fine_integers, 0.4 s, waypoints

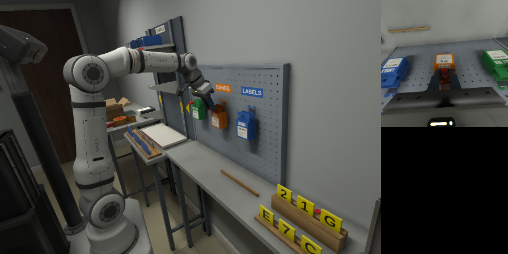R 565 177 291, 43 5 -90, -13 99 -1, 22. Base. Camera 170 -624 543, 32 88 -35, 92 -38 -13
56501,17669,29056,-1784,26910,327,2167,0,0,0

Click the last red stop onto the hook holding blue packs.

55996,17599,29545,-1791,26881,331,2758,10,0,0
